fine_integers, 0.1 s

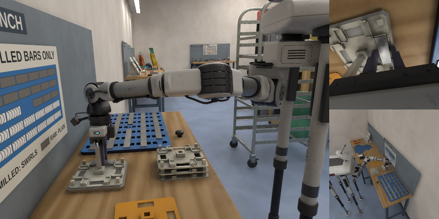R 795 251 31, -2 8 -100, 24 -97 -8, 32. Base. Camera 462 926 377, 17 -95 -24, -99 -17 -3
79530,25105,3081,-30386,-3671,95,3224,0,0,0

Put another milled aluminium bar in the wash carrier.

79530,25105,4681,-30380,-3686,93,3224,-3,-3,-1
